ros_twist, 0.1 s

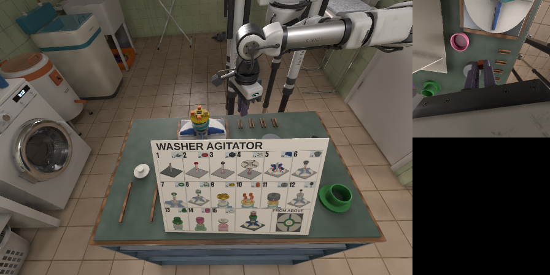R 540 -175 191, 0 1 -100, -93 -37 0, 11. Base. Camera 996 -269 627, -62 -5 -78, 0 100 -7

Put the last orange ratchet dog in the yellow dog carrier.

twist: {linear: {x: -0.058, y: -0.226, z: 0.033}, angular: {x: 0.00, y: 0.00, z: -0.66}}
gripper: {position: 0.000}
cmd_vel: {linear: {x: 0.000, y: 0.000}, angular: {z: 0.00}}
